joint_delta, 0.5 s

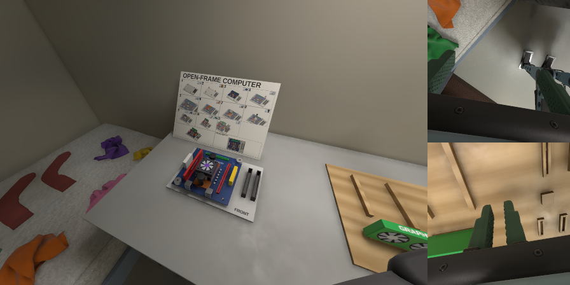R joints 121 115 -80 104 93 -98 21, 256 -648 112, 0 1 -100, -51 -86 -1, 16. L joints 126 94 -85 124 -85 97 -150, 358 460 102, -1 0 -100, 0 -100 0, 110. Torso joints 337. Base. Camera 220 -14 445, 74 -13 -66, -17 -99 0

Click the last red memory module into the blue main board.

R482466493254470520285500 L502500502500501502500500 T499 B500500500
